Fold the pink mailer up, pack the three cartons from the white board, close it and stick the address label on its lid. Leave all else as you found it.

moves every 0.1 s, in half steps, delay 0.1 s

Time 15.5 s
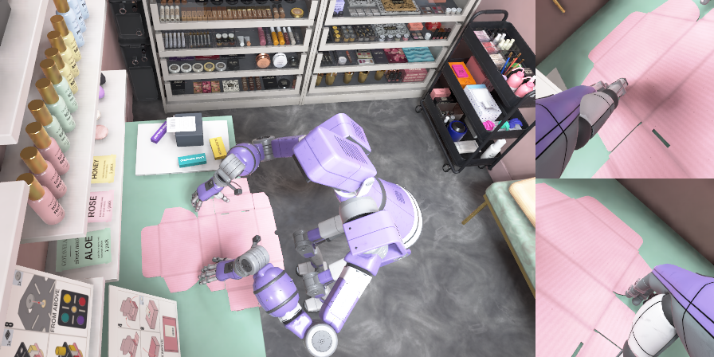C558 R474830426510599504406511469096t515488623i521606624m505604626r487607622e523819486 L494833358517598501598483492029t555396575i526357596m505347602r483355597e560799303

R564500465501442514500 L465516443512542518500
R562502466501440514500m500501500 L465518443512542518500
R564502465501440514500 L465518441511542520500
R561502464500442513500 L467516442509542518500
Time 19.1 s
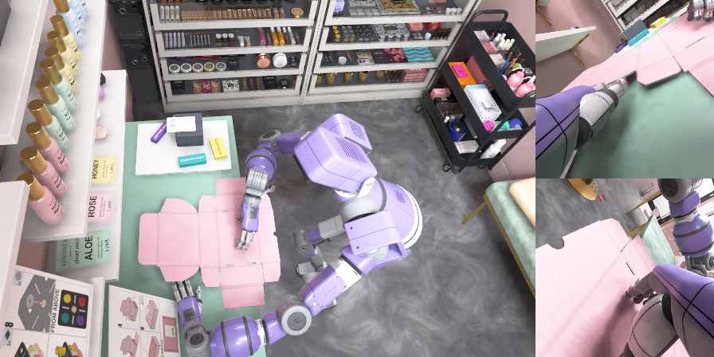C558 R502837402461591490519497402096t513485622i520606624m504606625r487607622e531823495 L462849336488595530537532413029t555396575i527358598m503348603r483355597e542803320

Rt502503501
Rt503503501
R498512501t503503501i502499500 Li500499498m501499498
R500512500499496498500 L500500500501498502500
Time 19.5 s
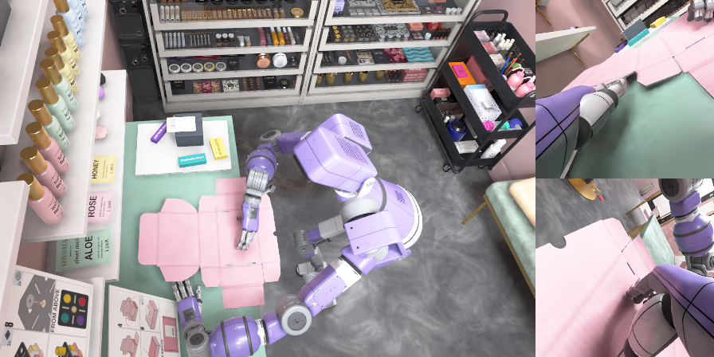C558 R502838402460591489519497402096t513486622i520607624m504606625r487607622e531823495 L462849336488595530537532413029t555396575i527357598m504347603r483355597e542803320

R503512500500492500500t504503502 L501500502i499499498m502498498
R506512501500490500500t504504502 L502488503503502500500
R506512501500490503500t504505502i503499501 L504472505503506500500i499499500m501499500e504486489
R504514502498494507500t504507502i503498501 L510446503500512500500i500499500m501500500
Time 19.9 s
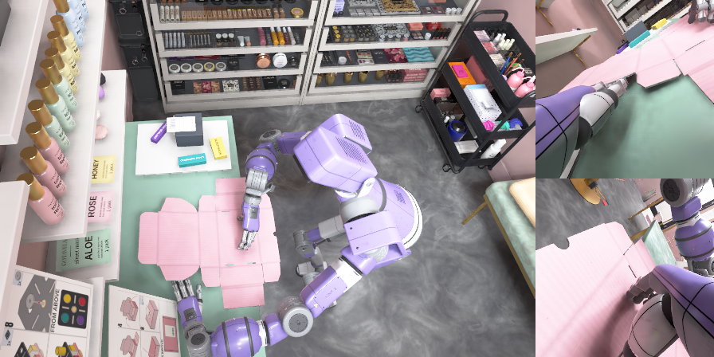C558 R503837401460591487523497403096t514484622i519607623m504606625r487607622e531823495 L462847337487594531536533413030t555396575i526358598m505346601r483355597e543803319

R504514502495498509500t504508503i504498501 L518424501496518498500i501498498m500501500
R501516502493498511500t505509503 L529418505493522498500i502496495m499501501
R501518502493498511500i503498501 L539424507493524498500i503496495m499501500
R500520503493498511500t506510504 L549434510493522498500i504496494m499501500
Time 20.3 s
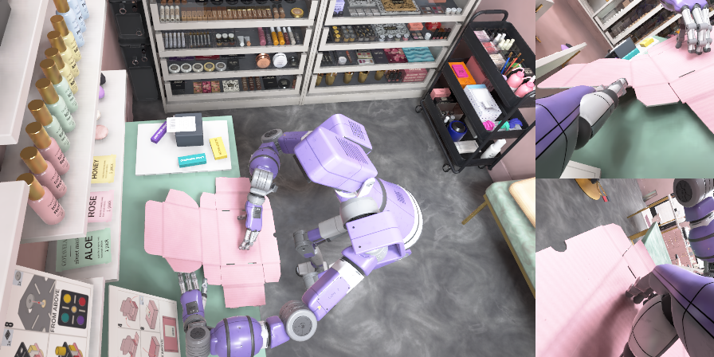C558 R504837401451586485524497403096t513484621i521606624m504606625r487607622e533824497 L468831337492596528525529408028t555396575i523357598m505349605r483355597e544797315

R498520501493498511500t507511504 L560446511493516498500i505496495
R498520501494498512500t508512504 L572460514494510499500i505498496m500496495
R500520500493498513500i502497501 L578472515494506499500i506498497e568500451
R500520500491498515500t509512504 L581482515493504498500
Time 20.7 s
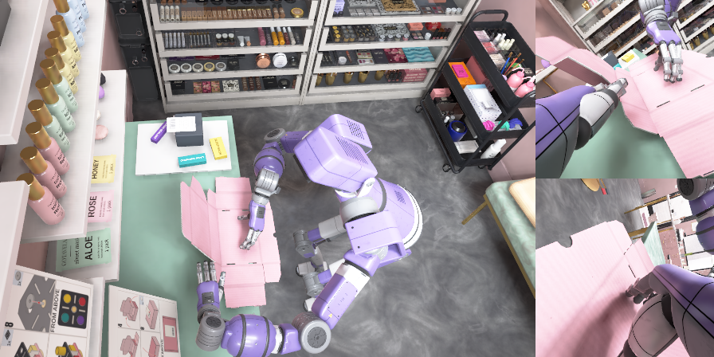C558 R504837402442580483524497403096t513485622i522607624m504606625r487607622e536826499 L482820339495597523516523404027t555396575i524357597m504351608r483355597e553796307

R500520500492500516500i502496501 L582490516492504496500i506497496
R497520500494500512500t510513504 L579500516490502497500
Rt510513504i502494502 L570508514489502499500
R496514498503500488500t510513504i501493502 L542510508493502498500i504497497
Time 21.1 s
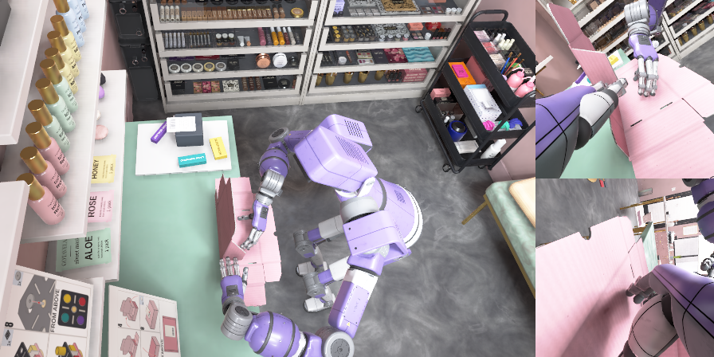C558 R504837402434572480525496403096t514487623i521608623m504606625r487607622e541827502 L500819342497599515516515402028t555396575i527357596m504350606r483355597e568795297

R493512498507500474500i501491503 L508508501i504497497
R492512496508498471500t511512503i502490503 L458498495508502501500i503498498
R493512498509498470500i502489503 L416490488517502502500i502500499
R493512498509500470500i502488503 L396504485517502502500e412504544
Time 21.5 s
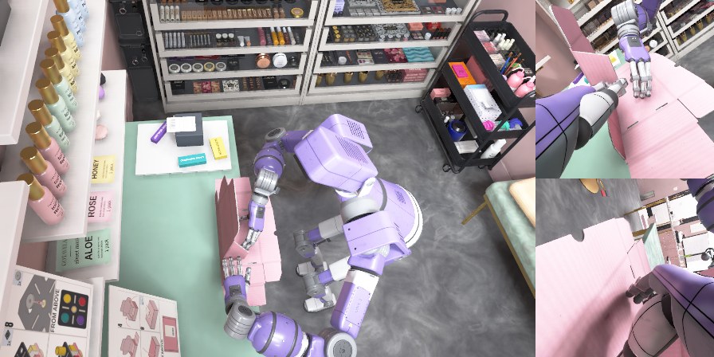C558 R504837401446582483525496403096t514487623i521606624m504606625r487607622e537825500 L498819341497598517515517403029t555396575i530354594m504350606r483355597e570796297

R493514498508500468500t510513504i502487504 L396528485510500503500i499501501
R494514499509500467500t510514504i501486504 L408550484508494504500i499500500
R494514499509498467500 L420566487508488504500i498500500
R496514498509498470500 L437584489508480504500i499500501
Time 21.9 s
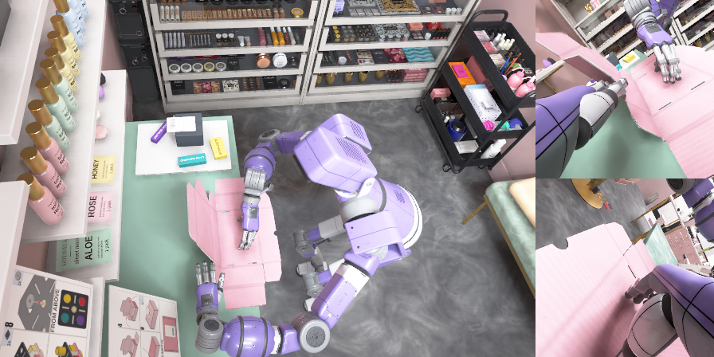C558 R503837401465593488525497403096t515487623i521604625m504606625r487607622e530822495 L477826339496596527518527405029t555396575i529356595m504350606r483355597e553797307

R497516500509500473500 L451586493508476504500i499500501
R500516500505500481500 L472560494504482502500i499501502
hold
L496502498i499501501
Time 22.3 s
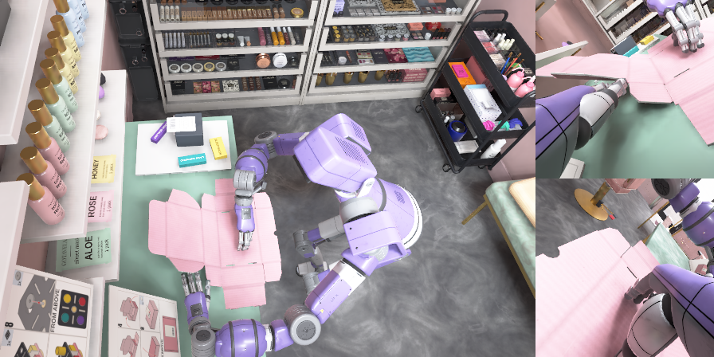C558 R503837401480598492525497403096t516488623i521602625m504606625r487607622e526820491 L469840338491595531530532410029t555396575i527356596m504350606r483355597e548803313

Rt508513503
Rt507513503i502490502
L500502500
hold
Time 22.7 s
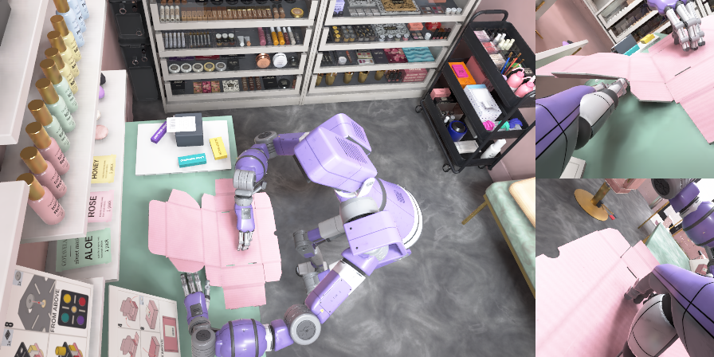C558 R503837401480598492525497403096t516487623i521602625m504606625r487607622e525820491 L469840338490595530529532410028t555396575i527357597m504350606r483355597e548802314

R504516502500500503500 L490498510500502500500
R507516502496502511500 L474492528500504500500
R508518504494502518500t506513504i501489503 L464486541500506500500
R508518504493500521500 L466482545498508501500
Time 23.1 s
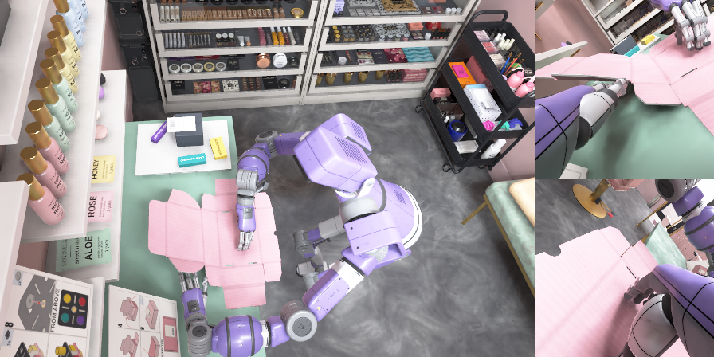C558 R503837401473596490525497403096t516488623i522602625m504606625r487607622e526820492 L465839342491595531528532409028t555396575i527357597m504350606r483355597e545802316

R507518502493500521500i501489502 L487470531497514500500
R506518501493502521500t506512503i501490502 L514446517493520498500
R505518503493502521500 L539436510492520499500t499499499e515476470
R507518502493500521500i502491502 L560440508493516498500t499499499i501499499
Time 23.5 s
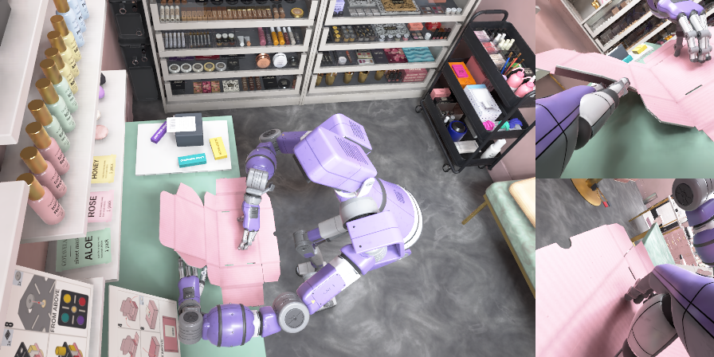C558 R503837401457589486524496403096t516488623i520601626m504606625r487607622e531823496 L465830348495596528516528405029t559398575i525357598m504350606r483355597e539797321

R506520501493500521500 L570454508493510498500t495497499
R504522502493500521500 L576468509493506498500t495497498i504499499
R504522502493500521500i503492502 L580480510492504496500t495497498
R503522500493500523500 L582490509492502496500t495497499i505499498
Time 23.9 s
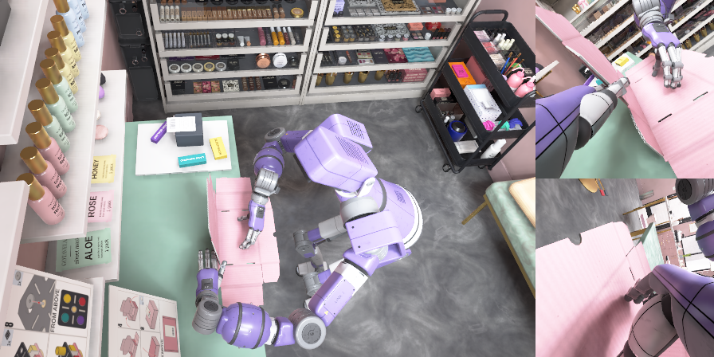C558 R504837401442579482525496403096t514488623i520600626m504606625r487607622e536825500 L481821349497598521510521403028t557397574i524357598m504350606r483355597e550797309

R501520502495500517500 L577498510490502497500i506498498
R498520501498500504500 L572508510488502497500t496498500i507498497e554494465
R496516498503500490500i504493501 L556512506489502496500
R494514499506500482500t509511503 L535510505493502498500i506500499
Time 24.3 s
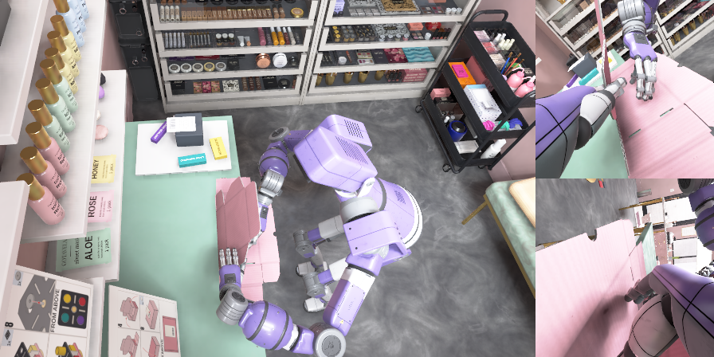C558 R504837402434572479525495403096t513489623i519600626m504606625r487607622e541827502 L498821350498599512511512401027t554395574i526356597m504350606r483355597e563797300

R494514499507498477500 L510504497t497499500i505499497
R494514499510498474500i504493502 L490498487503502500500
R494514499509498473500t510509503 L464488470510502500500t499500500
R496516498507498474500i505491502 L436480451516502500500t499500500i504500498
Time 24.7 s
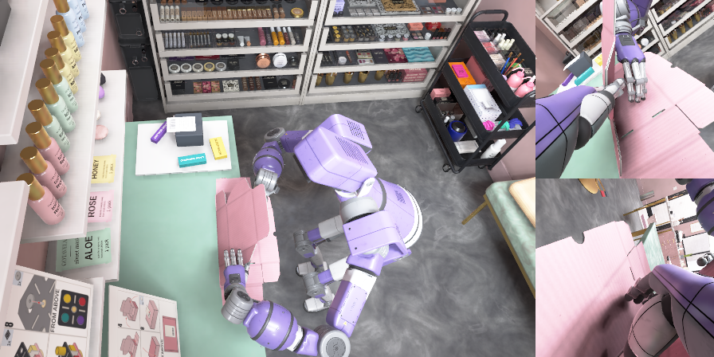C558 R504837402446583483525496403096t514490624i520600626m504606625r487607622e536825500 L499821349498599512511512401027t553395574i528356597m504350606r483355597e566797299

R496516498507498474500t509507502 L416488452517502502500t501500500i503499497
R497516500510498474500t509507502 L404510469514502502500t502501500i501499497
R497516500510500474500t509507502 L407532482510498503500i501498495
R498518501508500475500 L414548489508492504500t502501500i500497494
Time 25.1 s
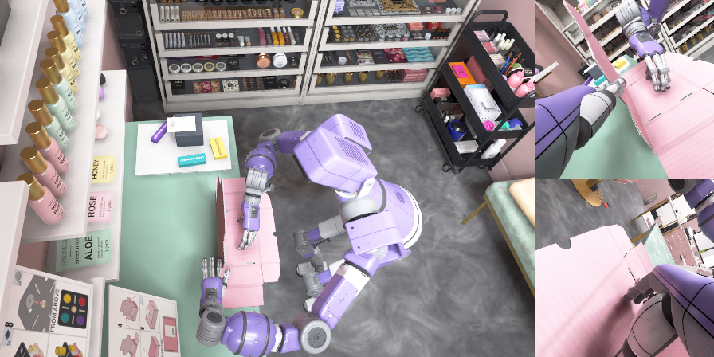C558 R503837401461591487525496403096t516490624i521599626m504606625r487607622e530822496 L481821341498597524510524403027t554395574i530357598m504350606r483355597e553796306

R498518501508498475500 L427566492507486502500i500496493
R500518500510498474500t508506502 L442584495507480502500i498497496
R501518502507498479500 L461572496505482503500i497498498
R504518502504498489500t507505502i503492502 L482538497501490502500
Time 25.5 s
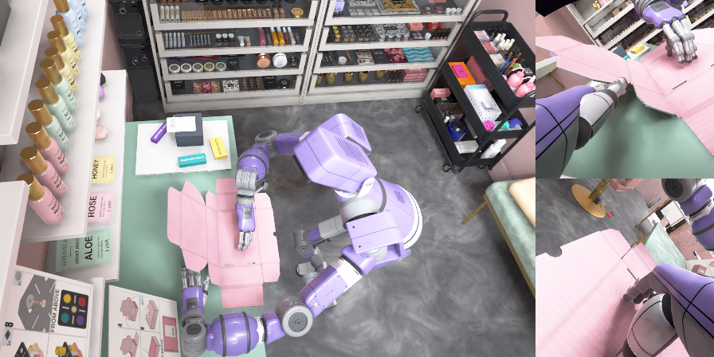C558 R502837401477597491525497403096t517490624i521599626m504606625r487607622e526820492 L466835340494595530520531407028t555396574i529356596m504350606r483355597e541797318

Rt506505502i503492502
hold
Rt506504501i503493501
Rt506504501
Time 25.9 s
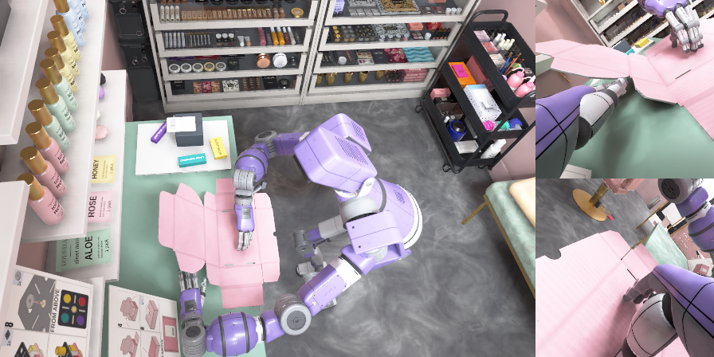C558 R502837401480598491525496403096t516489624i522598626m504606625r487607622e525820491 L465838340493595530523531408029t555396574i527354595m504350606r483355597e540798320

Rt505504501i502494501
Rt505504501 L497500500
Rt505503501i502493502 Lm500501500
Lm500497496
Lm500496495
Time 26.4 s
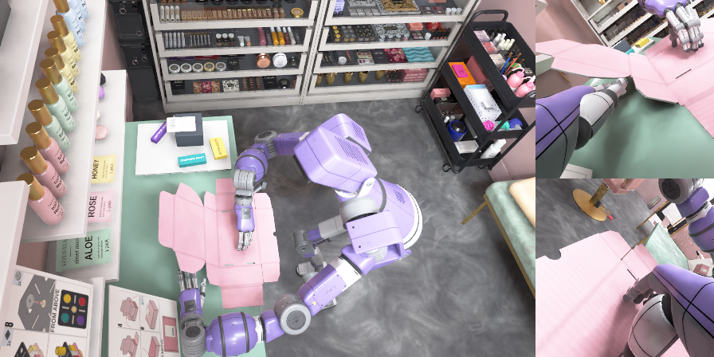C558 R502837401480598491525496403096t516489623i521598626m504606625r487607622e525820491 L465838340493595530523531408029t555396574i527354595m504351607r483355597e540798320

Rt505503501i502494501
Ri502495501
Rt504503501i502496500
Rt504502501i502497500
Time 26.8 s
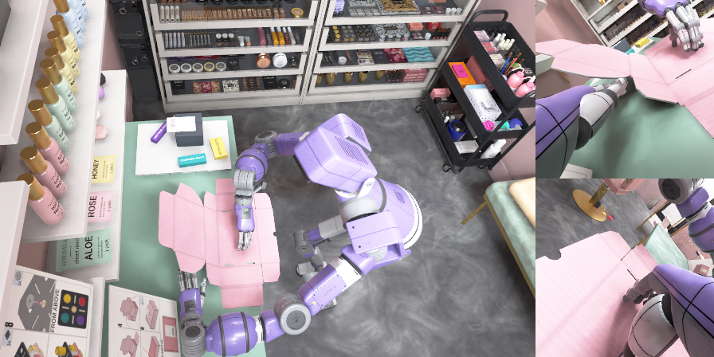C558 R503837401480598491525496403096t516489623i521598627m504606625r487607622e525820491 L465838340493595530523531408029t555396574i527354595m504350606r483355597e540798320

Lm500501500
Lm500497496
Lm500496495
R502518503503500498500t504501500i502496501 L507508492494504499500
